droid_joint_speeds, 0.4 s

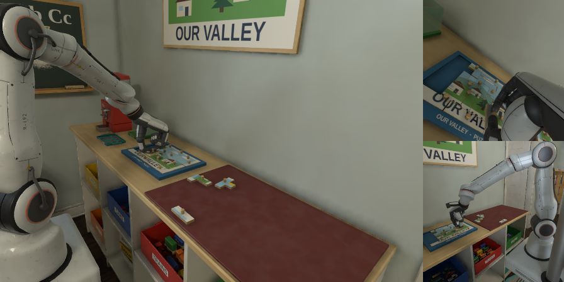R joints -36 3 118 -50 41 54, 539 270 59, -1 0 -100, 100 -2 -1, 0, tips 24 52 154, 26 80 156, 9 64 89, -15 61 79, -31 59 72. Torso joints 355. Base. Camera 50 -639 479, 63 70 -33, 75 -65 5

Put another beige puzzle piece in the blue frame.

[-0.47, 0.67, -0.85, -0.36, 0.81, 0.54, 1.00, 0.000, 0.000, 0.000, 0.000, 0.000, 0.000, 0.000, 0.000, 0.000, 0.000, 0.000, 0.000, 0.000, 0.000, 0.000, 0.000, 0.000, 0.000, 0.000]
